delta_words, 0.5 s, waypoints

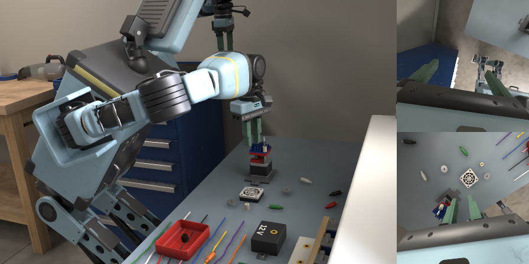R 115 434 1144, 0 100 0, -80 0 -60, 24. L 83 257 1657, 0 100 0, -33 0 -94, 110. Base. Camera 599, -3 33 94, 100 9 0

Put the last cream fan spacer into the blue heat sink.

R left 34 down 111 near 84 ccw 25 L right 0 tipaway 0 B500500500
